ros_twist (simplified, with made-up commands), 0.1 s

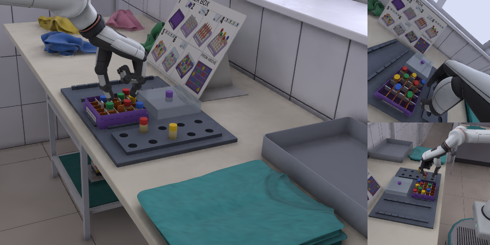R 569 10 970, 1 0 -100, 100 1 1, 25, tips 21 34 176, 22 98 178, 9 62 106, -14 57 94, -31 56 84. Base. Camera 138 -1096 1460, 44 79 -43, 88 -47 5

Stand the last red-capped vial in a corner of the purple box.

twist: {linear: {x: 0.080, y: -0.192, z: -0.012}, angular: {x: 0.09, y: -0.04, z: 0.01}}
gripper: {position: 0.025}
thumb: {thumb_x: 0.000, thumb_y: 0.000, thumb_z: 0.000}
index: {index_x: 0.000, index_y: 0.000, index_z: 0.000}
middle: {middle_x: 0.000, middle_y: 0.000, middle_z: 0.000}
ring: {ring_x: 0.000, ring_y: 0.000, ring_z: 0.000}
little: {little_x: 0.000, little_y: 0.000, little_z: 0.000}
cmd_vel: {linear: {x: 0.000, y: 0.000}, angular: {z: 0.00}}
